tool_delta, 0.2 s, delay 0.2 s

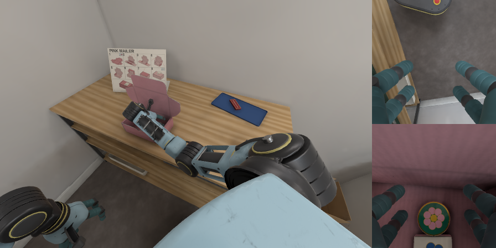R -173 546 519, 19 81 56, 95 0 -32, 71, tips 19 -43 131, 19 44 131, -19 49 131, -19 -44 131. L -303 512 39, 1 100 -1, -58 0 -82, 51, tips 19 34 131, 19 -33 131, -19 -34 131, -19 34 131. Base. Head -41 48. Camera 1395, 0 74 67, 100 0 0

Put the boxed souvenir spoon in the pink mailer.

R525553419511506491501t500500500i500500500m500496500r500500500 L500501500500500500501t500500500i500500500m500500500r500500500 B500500500 E501500
